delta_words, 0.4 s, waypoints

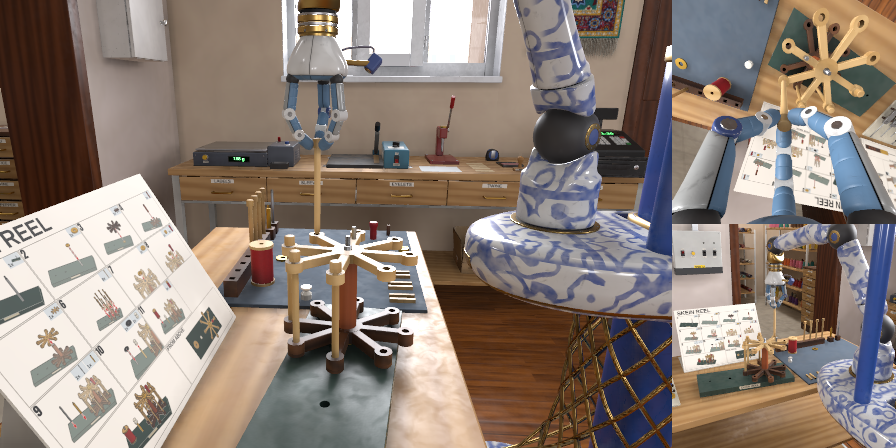R -29 78 728, -1 100 0, -21 0 -98, 10, tips 0 -13 146, 12 7 146, -11 6 146. Base. Camera 405, 0 28 96, 100 0 0

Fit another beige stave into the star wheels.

R down 11 close 10t500509496i489494494m512494493 B500500500
